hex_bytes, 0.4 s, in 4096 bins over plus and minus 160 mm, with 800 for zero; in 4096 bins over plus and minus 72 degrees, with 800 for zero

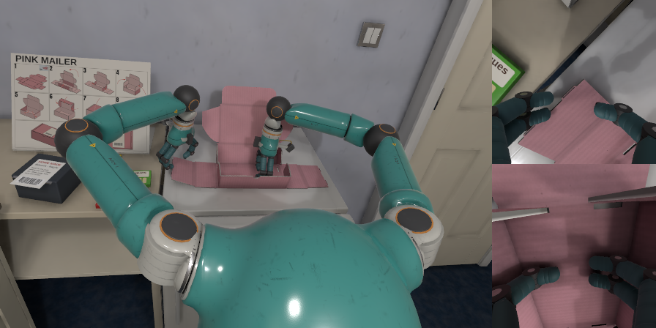R 112 623 882, -11 99 -6, 11 -5 -99, 33, tips 0 -25 129, 12 25 130, -12 25 131. L -153 596 875, -13 98 14, 64 -2 77, 48, tips 0 32 130, 12 -31 131, -12 -35 132. Base. Camera 627, 6 55 83, 99 -11 0

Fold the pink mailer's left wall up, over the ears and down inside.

800800800800800800ABB80080080080080080080080080077C8976E78658CC892A478008008008008008008008287EC800800800
